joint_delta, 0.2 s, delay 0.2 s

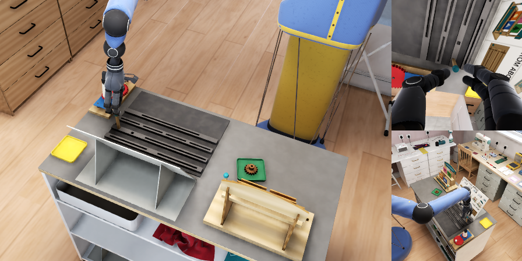R joints 105 59 -122 84 -65 5 98, 835 -611 993, 15 -2 -99, 95 29 13, 28, tips 0 -26 177, 15 24 178, -15 25 178. Torso joints 803. Base. Camera 1704 128 2095, -61 -27 -74, -44 90 3

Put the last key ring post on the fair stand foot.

R499500495499505499500501t500501500i500501499m500500500 B500500500
